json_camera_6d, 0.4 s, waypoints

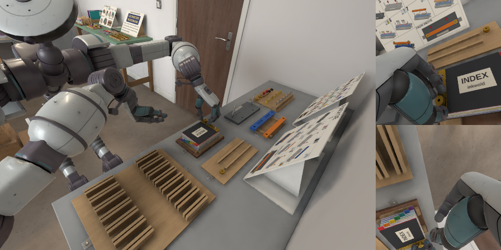R -111 -32 745, 90 19 39, -43 38 82, 4, tips 21 41 153, 24 76 154, 9 54 93. L 87 -31 871, -6 79 61, -88 -34 34, 23, tips 21 -36 153, 34 -79 154, 9 -79 154. Base. Camera 584, 6 -78 -62
{"right": {"position": [-0.111, -0.032, 0.745], "rotation": [-0.005, 0.906, -0.423, -0.431, 0.380, 0.818], "gripper": 0.004, "thumb": [0.021, 0.041, 0.153], "index": [0.024, 0.076, 0.154], "middle": [0.009, 0.054, 0.093]}, "left": {"position": [0.087, -0.031, 0.871], "rotation": [-0.473, 0.518, -0.713, -0.879, -0.337, 0.338], "gripper": 0.023, "thumb": [0.021, -0.036, 0.153], "index": [0.034, -0.079, 0.154], "middle": [0.009, -0.079, 0.154]}, "base": [0.000, 0.000, 0.000]}

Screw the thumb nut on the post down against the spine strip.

{"right": {"position": [-0.111, -0.032, 0.745], "rotation": [-0.004, 0.906, -0.423, -0.432, 0.380, 0.818], "gripper": 0.004, "thumb": [0.021, 0.041, 0.153], "index": [0.024, 0.076, 0.154], "middle": [0.009, 0.054, 0.093]}, "left": {"position": [0.086, -0.030, 0.870], "rotation": [0.267, 0.609, -0.747, -0.962, 0.121, -0.245], "gripper": 0.023, "thumb": [0.021, -0.036, 0.153], "index": [0.034, -0.079, 0.154], "middle": [0.009, -0.079, 0.154]}, "base": [0.000, 0.000, 0.000]}
